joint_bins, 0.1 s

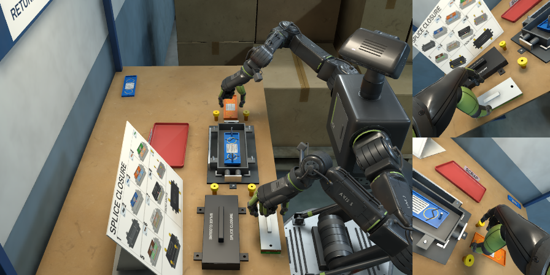R joints 111 54 -91 122 74 -83 69, 459 -181 95, 1 0 -100, 100 0 1, 38, tips 15 10 125, 15 83 126, 6 44 73, -10 40 65, -21 39 58. L joints 139 93 -113 135 82 -82 43, 358 341 82, 0 0 -100, -100 0 0, 61, tips 15 -9 125, 24 -85 126, 7 -85 125, -10 -40 66, -21 -39 60. Torso joints 240. Base. Camera 490 1133 996, 4 -78 -63, -100 -3 -2

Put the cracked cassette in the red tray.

127 113 129 125 127 124 139 101 128 128 128 128 128 128 128 128 128 128 128 128 128 128 128 128 128 128 128 128 128 128 161 128 128 128 128 128 128 128 128 128 128 128 128 128 128 128 128 128 128 128
